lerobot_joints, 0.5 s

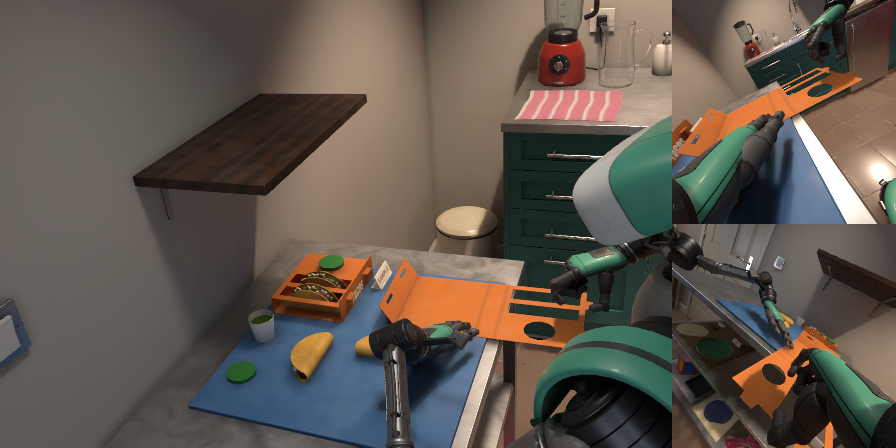R joints 79 121 -98 138 144 -27 -70, 319 -277 43, 15 35 -93, 73 59 34, 31, tips 16 16 107, 16 79 108, 6 44 75, -10 40 66, -22 39 60. L joints 49 26 -51 99 76 -64 -19, 449 -56 -13, -19 -24 -95, -33 93 -17, 30, tips 56 -104 74, 27 -143 97, 5 -153 102, -18 -145 97, -40 -122 86. Torso joints 213. Base. Camera -112 759 827, 63 -63 -46, -74 -66 -12
{"right_j1.pos": 79.5, "right_j2.pos": 121.2, "right_j3.pos": -98.4, "right_j4.pos": 138.1, "right_j5.pos": 144.0, "right_j6.pos": -27.3, "right_j7.pos": -69.9, "right_grip.pos": 32, "right_thumb_x.pos": 15.8, "right_thumb_y.pos": 15.6, "right_thumb_z.pos": 107.3, "right_index_x.pos": 15.8, "right_index_y.pos": 78.8, "right_index_z.pos": 107.6, "right_middle_x.pos": 6.2, "right_middle_y.pos": 43.6, "right_middle_z.pos": 74.6, "right_ring_x.pos": -10.0, "right_ring_y.pos": 39.9, "right_ring_z.pos": 65.6, "right_little_x.pos": -21.7, "right_little_y.pos": 39.4, "right_little_z.pos": 59.7, "left_j1.pos": 49.1, "left_j2.pos": 26.0, "left_j3.pos": -50.8, "left_j4.pos": 98.5, "left_j5.pos": 75.6, "left_j6.pos": -64.4, "left_j7.pos": -18.6, "left_grip.pos": 31, "left_thumb_x.pos": 55.6, "left_thumb_y.pos": -103.6, "left_thumb_z.pos": 74.0, "left_index_x.pos": 26.6, "left_index_y.pos": -143.0, "left_index_z.pos": 97.2, "left_middle_x.pos": 4.6, "left_middle_y.pos": -153.4, "left_middle_z.pos": 101.8, "left_ring_x.pos": -17.7, "left_ring_y.pos": -145.0, "left_ring_z.pos": 97.4, "left_little_x.pos": -39.7, "left_little_y.pos": -122.3, "left_little_z.pos": 85.7, "t1.pos": 212.8, "forward.pos": 0.0, "left.pos": 0.0, "turn_left.pos": 0.0}

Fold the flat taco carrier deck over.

{"right_j1.pos": 79.4, "right_j2.pos": 120.4, "right_j3.pos": -100.9, "right_j4.pos": 138.6, "right_j5.pos": 143.7, "right_j6.pos": -24.6, "right_j7.pos": -71.1, "right_grip.pos": 32, "right_thumb_x.pos": 15.6, "right_thumb_y.pos": 14.7, "right_thumb_z.pos": 108.0, "right_index_x.pos": 15.3, "right_index_y.pos": 77.9, "right_index_z.pos": 108.0, "right_middle_x.pos": 6.1, "right_middle_y.pos": 43.6, "right_middle_z.pos": 75.1, "right_ring_x.pos": -9.3, "right_ring_y.pos": 39.9, "right_ring_z.pos": 65.8, "right_little_x.pos": -21.3, "right_little_y.pos": 39.5, "right_little_z.pos": 60.0, "left_j1.pos": 50.5, "left_j2.pos": 25.8, "left_j3.pos": -51.0, "left_j4.pos": 98.7, "left_j5.pos": 75.2, "left_j6.pos": -66.8, "left_j7.pos": -15.5, "left_grip.pos": 31, "left_thumb_x.pos": 55.6, "left_thumb_y.pos": -103.6, "left_thumb_z.pos": 74.0, "left_index_x.pos": 26.7, "left_index_y.pos": -143.1, "left_index_z.pos": 97.1, "left_middle_x.pos": 4.8, "left_middle_y.pos": -153.2, "left_middle_z.pos": 102.1, "left_ring_x.pos": -23.6, "left_ring_y.pos": -133.6, "left_ring_z.pos": 108.6, "left_little_x.pos": -39.9, "left_little_y.pos": -121.9, "left_little_z.pos": 85.1, "t1.pos": 212.5, "forward.pos": 0.0, "left.pos": -0.2, "turn_left.pos": 0.0}
